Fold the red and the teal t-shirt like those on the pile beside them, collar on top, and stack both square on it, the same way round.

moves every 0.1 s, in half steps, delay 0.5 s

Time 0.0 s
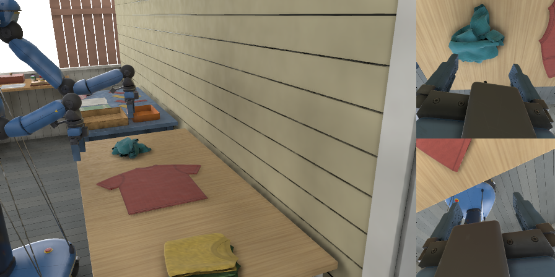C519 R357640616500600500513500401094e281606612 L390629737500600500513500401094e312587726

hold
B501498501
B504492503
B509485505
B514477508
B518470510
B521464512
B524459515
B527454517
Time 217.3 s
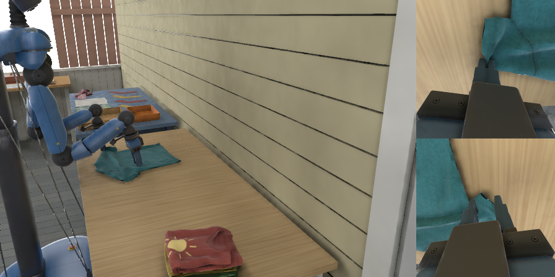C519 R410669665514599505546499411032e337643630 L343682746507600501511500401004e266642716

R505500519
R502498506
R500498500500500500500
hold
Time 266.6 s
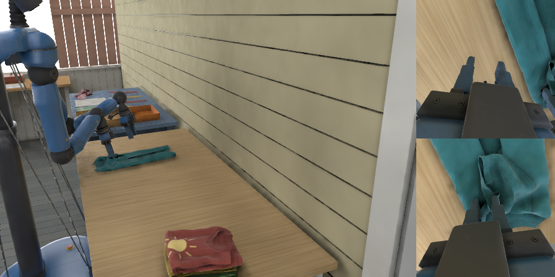C519 R363676710520598505527499404024e330644635 L385665752521598502482506402040e303640730

hold
hold
R501486497501492497516 L500500504503506501500
R507472497500484496500 L501500513504512500500
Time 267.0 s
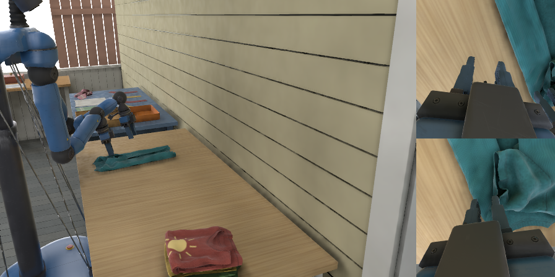C519 R362676716518598511528505404024e331643636 L385665752521598502482506402040e303640730

R524462495500476494500 L509500518506518500500
R538460492499470492500 L520500518507524502500
R539470491497466493500 L523500515507524502500
R538484494495466493500 L523500508505520502500
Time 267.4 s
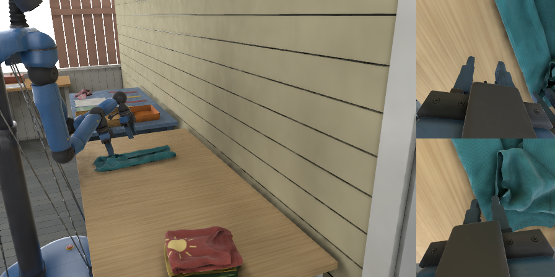C519 R362675716518598512530506405024e331643636 L385665752521598502480506402040e303640730

R540492493493466494500 L521500505503518501500
R545494493493466494500 L525500503503518501500
R549494494493466494500 L527500502503516501500
R555496493493466494500 L530500501503516501500
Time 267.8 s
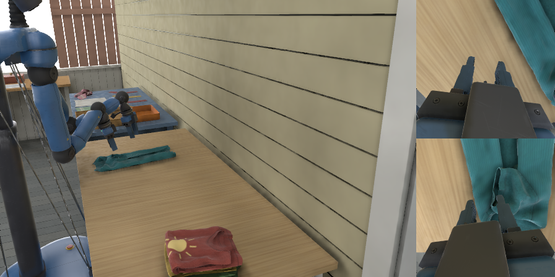C519 R369667714520597516551503414040e332643637 L389665756521598504464511407040e306639732

R562496493494466496500 L533502502503518501500
R564494494494466496500 L535502501503518503500
R565496496493466494500 L537500501503516503500
R566496498495466493500 L537500501504516500500
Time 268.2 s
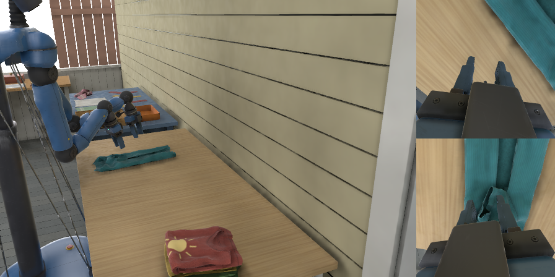C519 R379666713520597516572497430040e334643639 L394666757520598503452512413040e311637733

R565496501494466496500 L532502500504518500500
R561498502494466496500 L532502500503518501500
R559498507494466496500 L532502500501516502500
R560500511492466497500 L532502498501516502500
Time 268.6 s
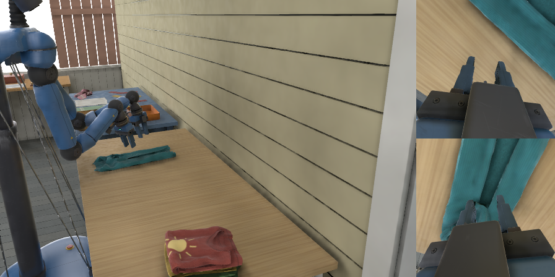C519 R391665712519597517586492449040e338642642 L401666757519598502442513420040e316635734

R561502513492466497500 L533504498503516501500
R562506515491468499500 L533506498501514502500
R562510517492468501500 L533508496501514504500
R564512516492466501500 L533510496501516504500
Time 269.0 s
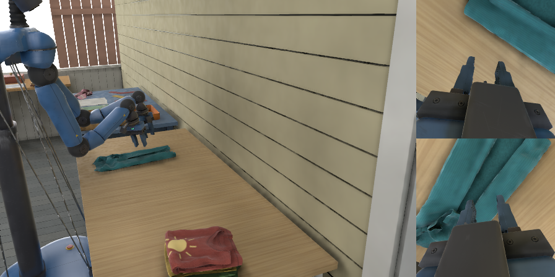C519 R407664712517597518597487477040e347639648 L410667757518598502430514430040e325630736

R562514517491466499500 L535510495501516502500
R563516518491466499500 L532510494501514502500
R562520521492466501500 L531512492501514504500
R558520522494468500500 L529512493501514504500
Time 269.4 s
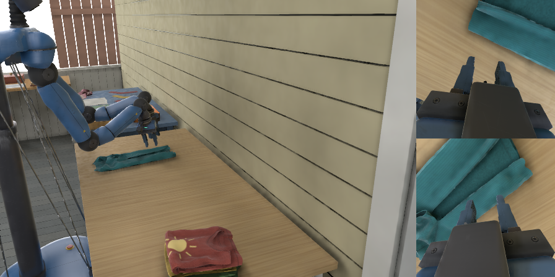C519 R421666716513598515599486504040e358634655 L417668757515599501422513439040e332625736

R546516519494474500500 L524510495501512502500
R533512513496482500500 L516506496500510500500
R517506506 L507502497
R503500503499498498500
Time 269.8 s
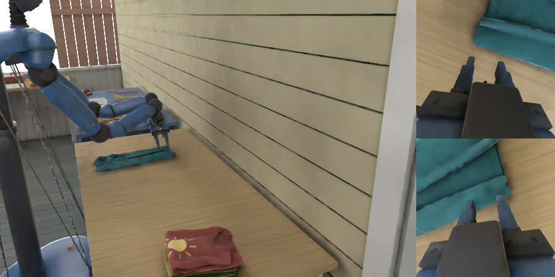C519 R434670719509599512595488528040e367628661 L424671756513599500416511447040e337621737

hold
hold
R499504496499502503500 L500506496499502503500
R497510493498504505500 L503512490498502507500
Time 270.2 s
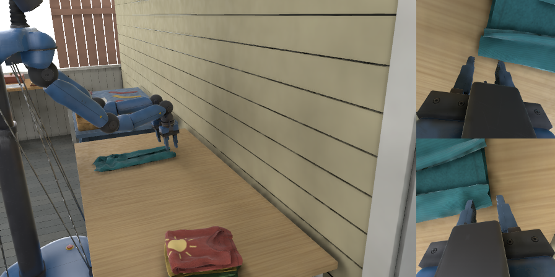C519 R443673723507599509589490545040e377618667 L429673755512599499411510455040e343615737

R497518493497506508500 L503518486497504510500
R496524491495506510500 L503524486496508512500
R497526493495506510500 L500530489496506512500
R497528497495504510500 L500528496497502510500
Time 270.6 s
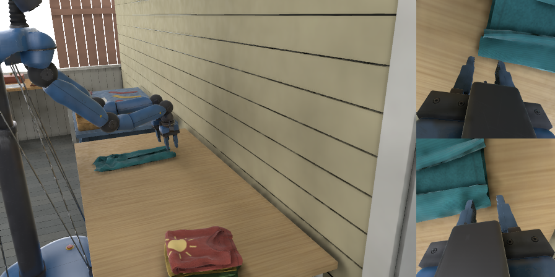C519 R443674723506599508589491545040e378618667 L428673754511599499411510455040e344615737

R497524499495500508500 L499524498498502507500
R497516499 L498516501498502507500
R500508500498500501500
hold
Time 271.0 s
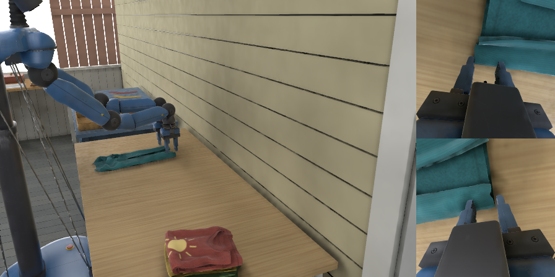C519 R442678721500600505591498541040e379616668 L429678752503600497409502459040e349609737

L497502499
hold
hold
R498502501
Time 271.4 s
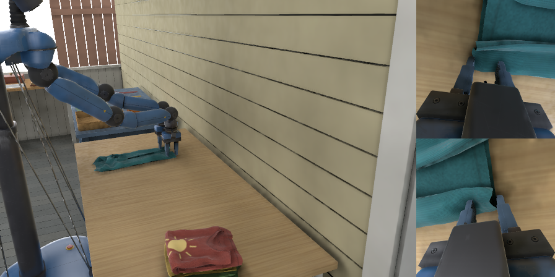C519 R442683721495600502591504540040e383611671 L429683751497600495409496460040e357596739

R498504501 L499502498
R500506500 L499504498
R500506500 L500504500
R499506498
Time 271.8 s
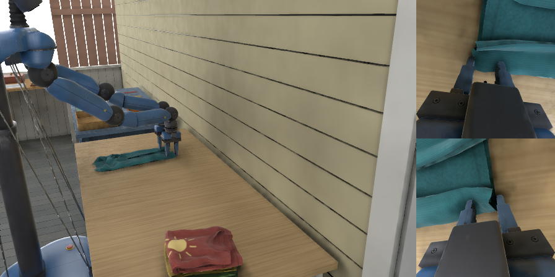C519 R442683721495600502591503540040e383611671 L429683751497600495409496460040e357596739

R499508498 L500502500
hold
L500504500
R500506500
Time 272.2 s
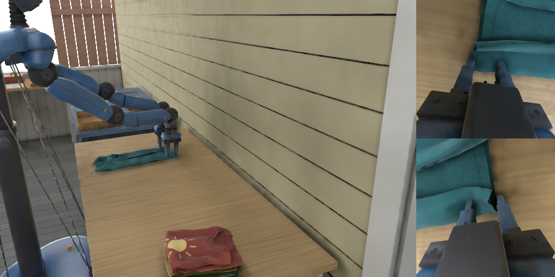C519 R442684721496600502591503540040e383611671 L429684751497600495409496460040e358594739

L500502500
R497508499
R497508499500500500500 L500504500
hold
